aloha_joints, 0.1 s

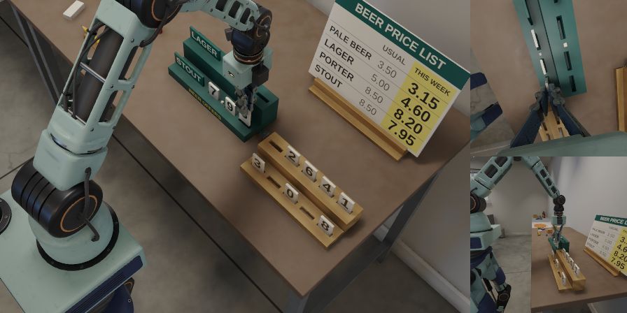R joints -6 36 2 104 -2 40 -80, 518 68 98, 0 0 -100, 100 -1 0, 5. Torso joints 438. Base. Camera -56 -502 1145, 37 39 -84, 74 -67 1
[-0.112, 0.632, 0.033, 1.810, -0.028, 0.698, -1.404, 0.04, 0.438, 0.000, 0.000, 0.000]

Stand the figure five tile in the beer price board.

[-0.112, 0.637, 0.033, 1.810, -0.029, 0.693, -1.403, 0.00, 0.438, 0.000, 0.000, 0.000]
